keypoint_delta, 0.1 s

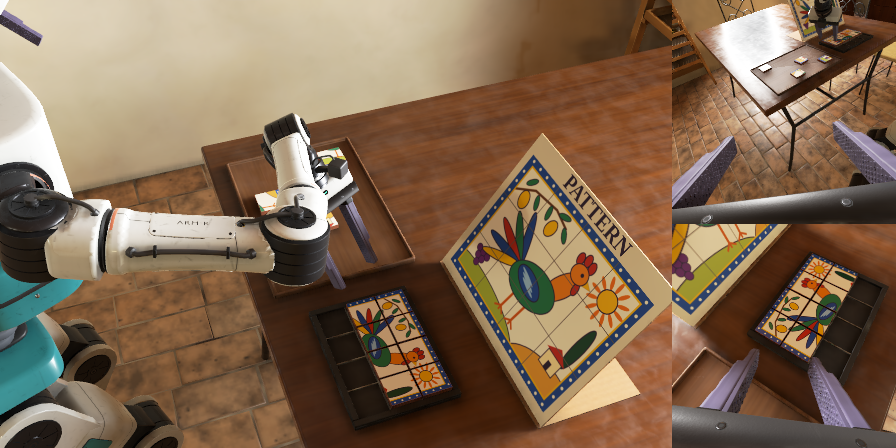R 34 996 852, 43 83 -36, -72 7 -69, 66. L -597 828 1228, 82 55 -14, -18 2 -98, 128. Camera 1066, 0 72 69, 100 0 0

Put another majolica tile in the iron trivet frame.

R478498525498501548540499516 L500500500
